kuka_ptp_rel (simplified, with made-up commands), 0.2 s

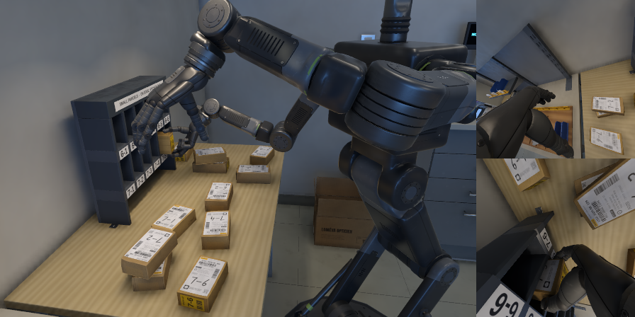R joints 13 27 36 86 47 -73 139, 507 -556 964, 99 10 -5, -5 0 -100, 77, tips 14 -1 124, 24 91 125, 6 91 125, -10 43 56, -22 41 51. L joints 96 27 -74 87 -118 89 -123, 566 93 1203, 0 0 -100, -100 0 0, 96, tips 15 12 123, 21 -106 124, 4 -106 125, -13 -107 122, -28 -104 102. Torso joints 383. Base. Camera 641 686 1412, -30 -87 -40, -94 33 -3

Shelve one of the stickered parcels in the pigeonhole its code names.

R: PTP_REL {A1 -0.30, A2 -0.19, A3 0.14, A4 0.25, A5 0.03, A6 0.05, A7 -0.07}
R: GRIP(80.1)
R: SET_thumb({thumb_x 0.8, thumb_y -2.0, thumb_z -0.1})
R: SET_index({index_x 0.1, index_y 2.2, index_z 0.0})
R: SET_middle({middle_x 0.1, middle_y 2.0, middle_z 0.2})
